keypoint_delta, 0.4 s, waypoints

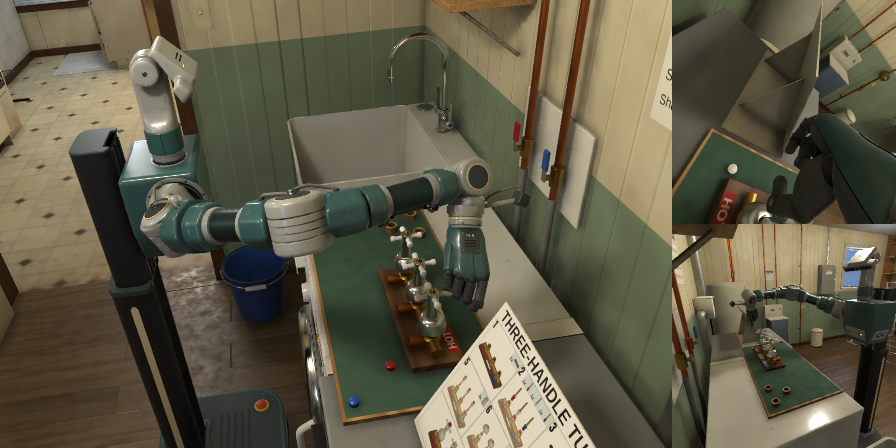R 194 713 803, -11 99 1, 0 1 -100, 17, tips 17 25 106, 17 70 108, 6 44 74, -10 41 66, -22 39 60. Base. Camera 903, -4 55 83, 100 6 0

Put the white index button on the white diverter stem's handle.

R508627477516499515476499516t500500500i499500500m500500500r500500500l500500500 B500500500
